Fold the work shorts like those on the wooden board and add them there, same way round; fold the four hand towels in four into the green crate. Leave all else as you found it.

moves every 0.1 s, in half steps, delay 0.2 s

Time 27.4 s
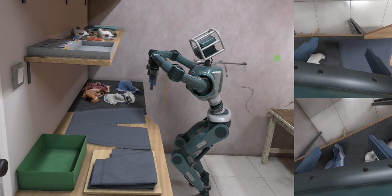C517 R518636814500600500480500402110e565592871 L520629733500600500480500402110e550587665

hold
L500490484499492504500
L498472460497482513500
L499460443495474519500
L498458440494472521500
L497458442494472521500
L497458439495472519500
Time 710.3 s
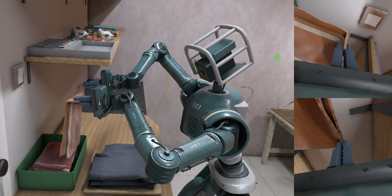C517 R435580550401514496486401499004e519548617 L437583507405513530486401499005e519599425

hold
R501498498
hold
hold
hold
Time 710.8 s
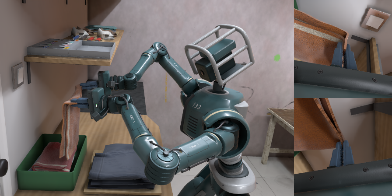C517 R433581550401514496486401500004e518549616 L435585507406513530486401499005e519600426

hold
R502502501500500500500 L500502500
R512520501501500493500 L503518500501500493500
R514536501501500486500 L500536500501500486500
R487536500501500486500 L481538498501500486500
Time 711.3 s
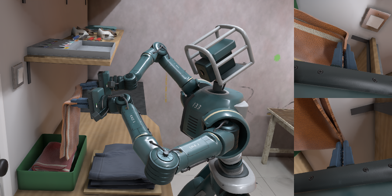C517 R433581550401514496486401500004e518549616 L435585507405513530486401499005e519601426

R454530497500500487500 L457532497500500487500e489492511
R437528496501500488500e477518477 L444528497500500487500e484492518
R437526496501500488500e476514476 L446524498500500490500e483496522
R444526497500500490500e476516479 L451526497500500490500e484498520
R451532497500500490500e478522480 L454532497500500490500
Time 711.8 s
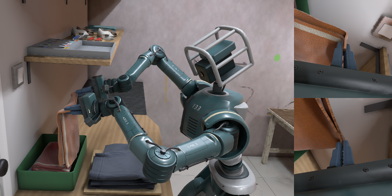C517 R426590549404526496474404499004e514552614 L427594506408525530473404499005e517600428

R453530499500498490500e480520480 L454530497502500491500
R454530497499498492500 L454530497502500491500
R454530497501500493500 L454530497500500490500
R453532499502500491500 L452530496500500490500
R451534497500500490500e473542479 L451534497500500490500
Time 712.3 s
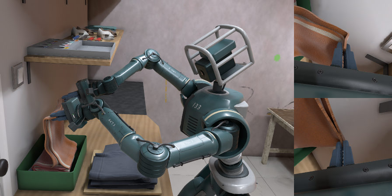C517 R412597549406535495465406499004e508558608 L414602506410532530465406498005e512601434

R448538498501500488500e472550478 L448538498500500490500
R447542496501500488500 L447540496500498487500
R452538496500500490500 L452538496501498488500
R471522498499500494500 L471522498501500493500
hold
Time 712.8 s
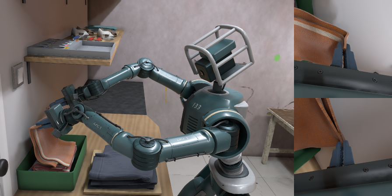C517 R398608548410544496456410498004e501569600 L400612505414541530456410498005e507601444

L502498501
R502500501
R500502500500500497500
hold
hold
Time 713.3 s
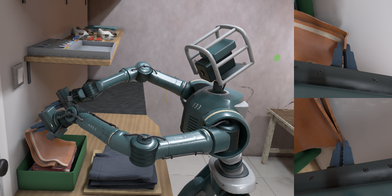C517 R394610548411546496454411498004e500572597 L396615505415544530453412498005e506601448

R507530501501500493500 L508530499502500491500
R516558502502500484500 L516558500501500483500
R526560503502500481500 L522558502500500480500
R536544503500500480500 L526540503500500480500
R542536502500500480500 L529532502502500481500
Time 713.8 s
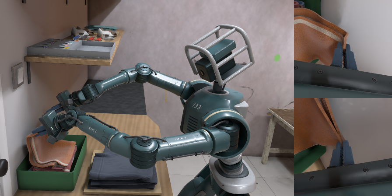C517 R396617548415552496448414497004e499574598 L398621505418549531448414497005e506603447

R539536502500500480500 L530532501500500480500
R537538501502500478500 L530532501500498477500
R539538502503500474500 L532528502498498473500
R542536502502500471500 L533528503497498472500
R539534502502500471500 L534526502497496472500
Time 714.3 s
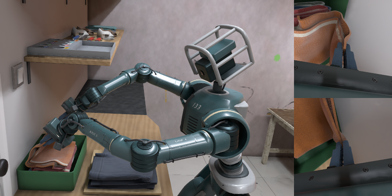C517 R406628548425567496434425497004e499574601 L406631505428563530433425496005e507604446

R534528502501500473500 L530526501499496472500
R529524502501500473500 L524522501498498473500
R528524504503500474500 L523520503498498473500
R527524501501500476500 L522518502497498475500e492488519
R517512501 L516510500
